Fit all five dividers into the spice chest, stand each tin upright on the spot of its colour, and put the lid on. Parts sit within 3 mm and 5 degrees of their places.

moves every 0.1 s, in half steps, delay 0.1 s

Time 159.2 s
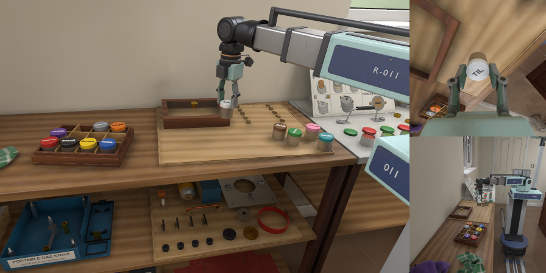C529 R518586464501600501571500429045e533530446

R354500472
R354498472
R354498472
R352500470
R352500470
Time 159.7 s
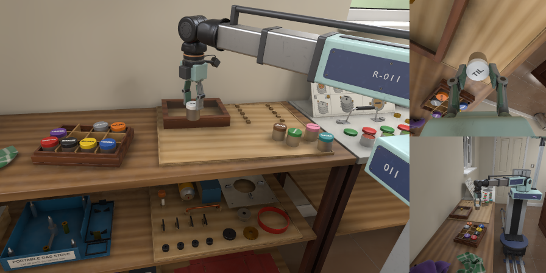C529 R490586458501600501571500429045e506530443

R352500470
R355500470
R355500470
R355500470
R354500472
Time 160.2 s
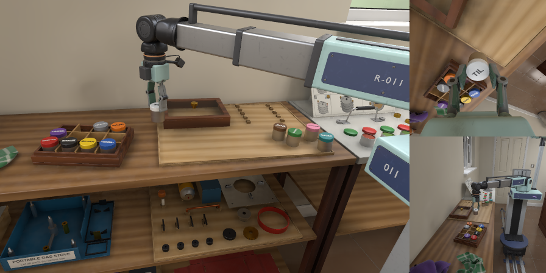C529 R461586452501600501571500429045e480530439

R354500472
R354500472
R355502470
R358504471
R362508473
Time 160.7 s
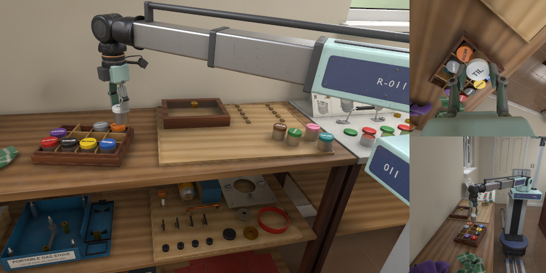C529 R433586447501600501571500429045e453530435

R369516475
R377520476
R397524478
R419520483
R449514487
